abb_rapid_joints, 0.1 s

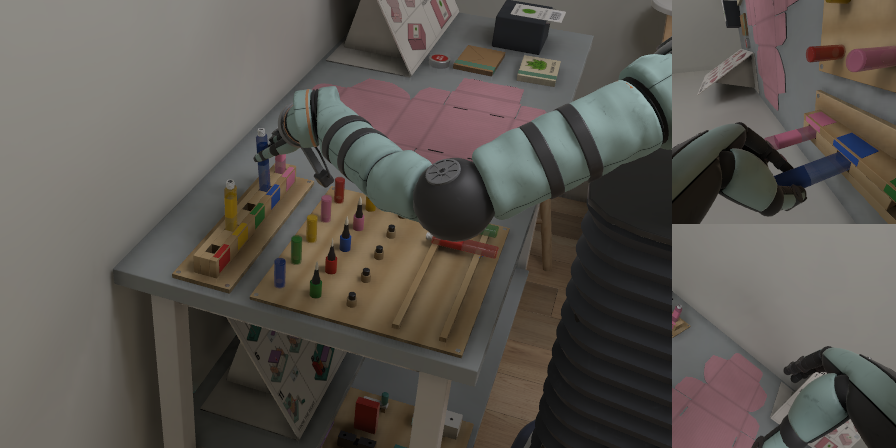R joints 116 76 -70 124 -123 106 -139, 419 -157 424, 0 0 -100, 100 0 0, 81, tips 13 -10 103, 18 89 104, 3 90 105. L joints 48 50 -45 82 76 -35 -58, 641 218 92, 73 14 -67, -16 99 4, 7, tips 13 -26 105, 13 -54 106, 6 -37 58. Torso joints 273. Base. Camera -19 1213 765, 39 -73 -56, -87 -50 5
T_ROB_R: MoveAbsJ [115.9,75.9,-70.0,123.6,-123.0,106.0,-138.7], vmax, fine, tool0;
T_ROB_R: g_MoveTo 80.6;
T_ROB_R: Set_thumb [12.6,-10.3,103.3];
T_ROB_R: Set_index [17.8,89.0,104.3];
T_ROB_R: Set_middle [3.4,89.6,105.3];
T_ROB_L: MoveAbsJ [47.6,49.5,-45.2,81.9,76.2,-35.4,-58.0], vmax, fine, tool0;
T_ROB_L: g_MoveTo 6.6;
T_ROB_L: Set_thumb [12.8,-26.3,104.6];
T_ROB_L: Set_index [13.2,-54.1,105.7];
T_ROB_L: Set_middle [5.7,-37.0,57.8];
Set_torso [273.0];
Set_base [0.0,0.0,0.0];

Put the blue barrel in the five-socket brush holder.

T_ROB_R: MoveAbsJ [115.9,75.9,-70.1,123.5,-123.1,106.0,-138.7], vmax, fine, tool0;
T_ROB_L: MoveAbsJ [43.3,49.6,-43.6,83.3,73.2,-27.9,-62.4], vmax, fine, tool0;
T_ROB_L: g_MoveTo 0.0;
T_ROB_L: Set_thumb [12.9,-31.5,103.1];
T_ROB_L: Set_index [13.8,-48.9,104.5];
T_ROB_L: Set_middle [5.7,-37.0,57.7];
Set_base [-0.1,-0.1,0.0];
